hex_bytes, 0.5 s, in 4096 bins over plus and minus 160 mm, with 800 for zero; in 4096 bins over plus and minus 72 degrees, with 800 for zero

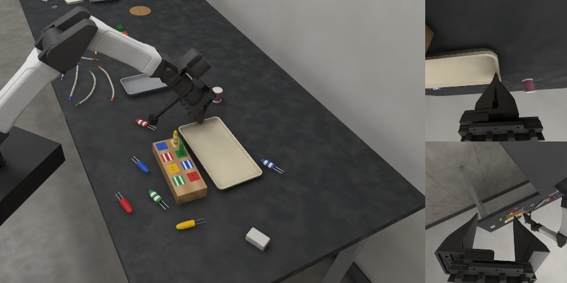R -458 651 201, 46 69 56, -28 -49 83, 75. L 21 758 880, 56 78 27, -45 1 89, 0. Camera 780, 5 69 72, 100 -8 0

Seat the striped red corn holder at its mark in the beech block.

800800800800800800000819A667F17AD805791FFF
